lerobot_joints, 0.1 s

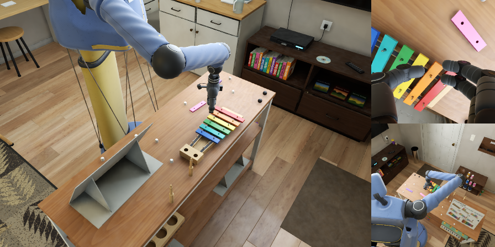R joints 81 46 -108 113 -71 -15 60, 628 -249 86, 0 -1 -100, -10 100 -1, 31, tips 0 -28 159, 15 26 160, -15 26 160. Torso joints 862. Base. Camera 701 -1465 1131, -13 71 -70, 98 18 1
{"j1.pos": 81.4, "j2.pos": 46.1, "j3.pos": -107.7, "j4.pos": 113.2, "j5.pos": -70.7, "j6.pos": -15.5, "j7.pos": 59.9, "grip.pos": 21, "thumb_x.pos": 0.0, "thumb_y.pos": -27.9, "thumb_z.pos": 159.3, "index_x.pos": 15.2, "index_y.pos": 26.1, "index_z.pos": 160.4, "middle_x.pos": -15.2, "middle_y.pos": 25.9, "middle_z.pos": 160.5, "t1.pos": 862.0, "forward.pos": 0.0, "left.pos": 0.0, "turn_left.pos": 0.0}

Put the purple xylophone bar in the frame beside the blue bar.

{"j1.pos": 80.9, "j2.pos": 40.8, "j3.pos": -107.2, "j4.pos": 113.1, "j5.pos": -71.6, "j6.pos": -16.0, "j7.pos": 55.8, "grip.pos": 21, "thumb_x.pos": 0.0, "thumb_y.pos": -27.8, "thumb_z.pos": 159.3, "index_x.pos": 15.2, "index_y.pos": 26.2, "index_z.pos": 160.3, "middle_x.pos": -15.2, "middle_y.pos": 26.0, "middle_z.pos": 160.4, "t1.pos": 861.9, "forward.pos": 0.0, "left.pos": 0.1, "turn_left.pos": 0.0}
